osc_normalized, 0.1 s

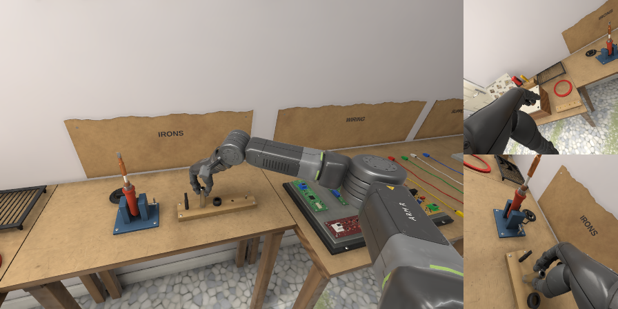R 590 -241 90, 0 0 -100, 90 44 0, 12, tips 15 30 125, 24 56 126, 7 58 126, -10 40 66, -21 39 60. L 356 431 392, 0 0 -100, -100 0 0, 96, tips 15 12 123, 21 -106 124, 4 -106 125, -13 -107 122, -28 -104 102. Base. Head -31 28. Camera 121 -46 559, 71 -45 -54, -51 -86 5

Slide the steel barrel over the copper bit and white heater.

[0.000, 0.000, 0.000, 0.000, 0.000, 0.000, 1.00, 0.007, 0.030, -0.005, -0.001, -0.012, 0.000, 0.001, -0.012, -0.003, 0.000, 0.000, -0.011, 0.000, 0.000, 0.000, 0.000, 0.000, 0.000, 0.000, 0.000, 0.000, -1.00, 0.000, 0.000, 0.000, 0.000, 0.000, 0.000, 0.000, 0.000, 0.000, 0.000, 0.000, 0.000, 0.000, 0.000, 0.000, 0.000, 0.000, 0.000, 0.000, 0.000]
